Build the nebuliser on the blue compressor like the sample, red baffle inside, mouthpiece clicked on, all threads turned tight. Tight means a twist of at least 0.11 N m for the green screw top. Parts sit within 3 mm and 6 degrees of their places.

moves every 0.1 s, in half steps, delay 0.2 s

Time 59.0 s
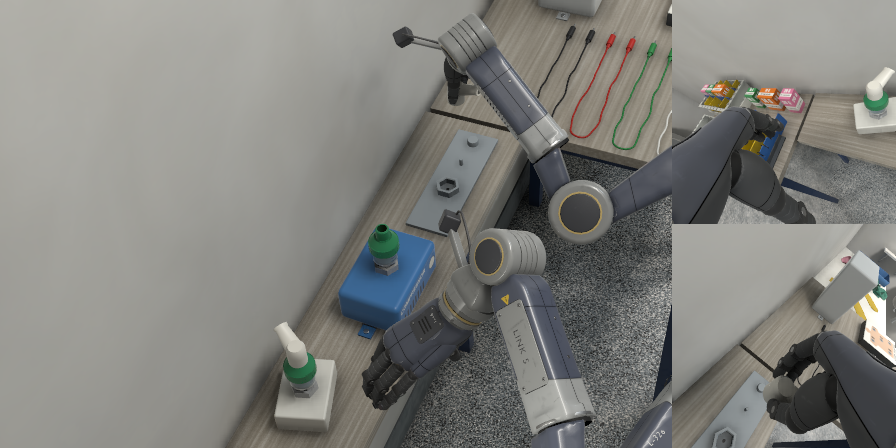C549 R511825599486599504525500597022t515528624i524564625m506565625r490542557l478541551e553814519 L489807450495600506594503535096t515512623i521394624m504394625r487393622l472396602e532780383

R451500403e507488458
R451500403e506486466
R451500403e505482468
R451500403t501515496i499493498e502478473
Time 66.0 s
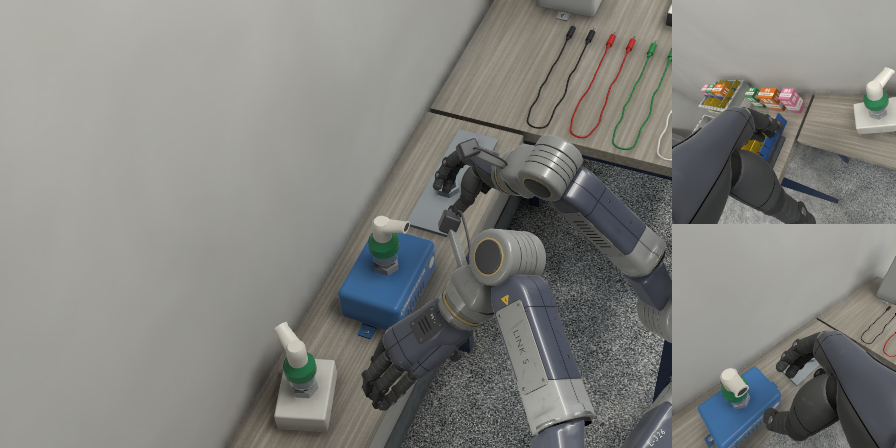C549 R504815531444583496494500600044t515517624i523576625m506576625r490540566l479539560e584831484 L489807450495600506594503535096t515512623i521394624m504394625r487393622l472396602e532780383

hold
R503500503
hold
hold
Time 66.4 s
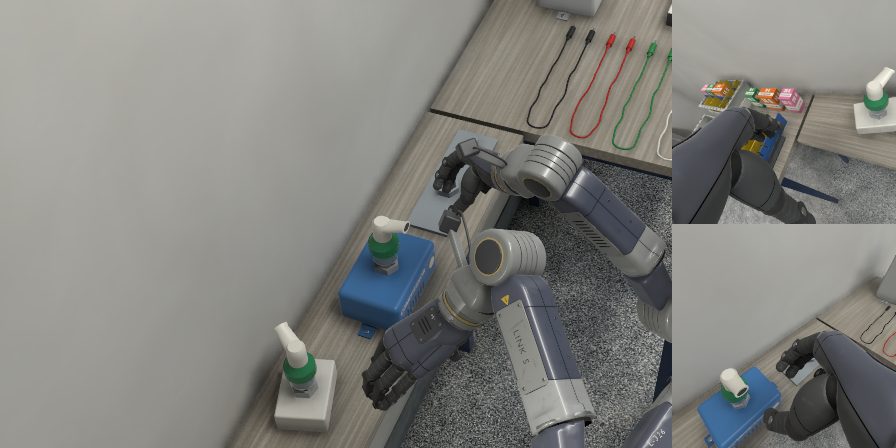C549 R504815531444583496494501600044t515517624i523576625m506576625r490540566l479539560e584831484 L489807450495600506594503535096t515512623i521394624m504394625r487393622l472396602e532780383

hold
hold
hold
hold
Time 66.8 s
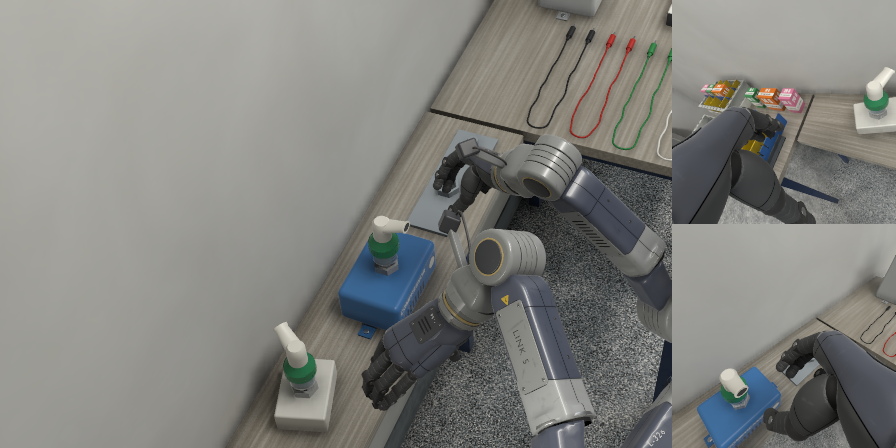C549 R504815531444583496494501600044t515517624i523576625m506576625r490540566l479539560e584831484 L489807450495600506594503535096t515512623i521394624m504394625r487393622l472396602e532780383

done
